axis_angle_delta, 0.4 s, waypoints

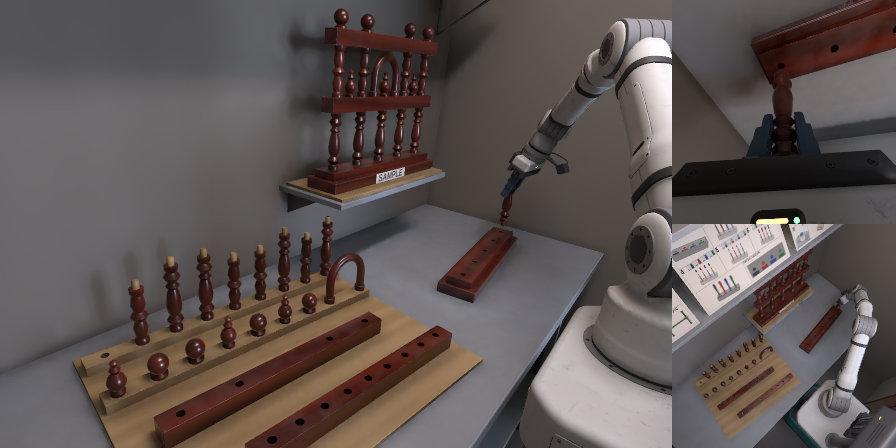R 468 -562 170, 39 -5 -92, 12 99 0, 24. Base. Camera 94 684 494, 59 -72 -36, -76 -65 6

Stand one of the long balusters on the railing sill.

position: 0.1 0.0 -2.5; gripper: 0.0
base: 0.0 0.0 0.0
